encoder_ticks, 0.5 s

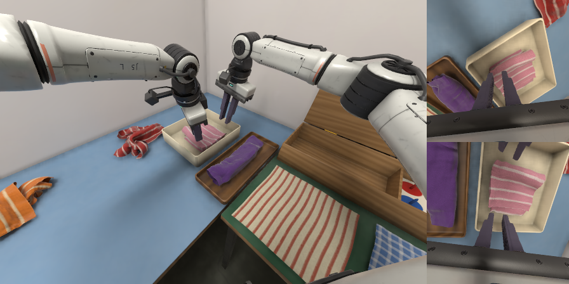R joints 97 29 -91 60 95 -83 -89, 638 -202 101, 17 12 -98, 84 50 21, 20. L joints 115 -4 -118 66 -66 62 163, 568 -75 99, 27 -12 -95, 95 17 25, 20. Torso joints 222. Base. Head -15 42. Camera 151 -22 438, 72 -19 -67, -26 -97 0
3155,2376,1017,2734,3129,1099,1033,20,3354,1997,705,2795,1302,2755,3898,20,222,0,0,2048,1876,2525

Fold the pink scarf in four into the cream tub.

3158,2369,1018,2723,3131,1091,1029,20,3353,2000,710,2786,1307,2762,3885,56,222,0,0,2048,1876,2525
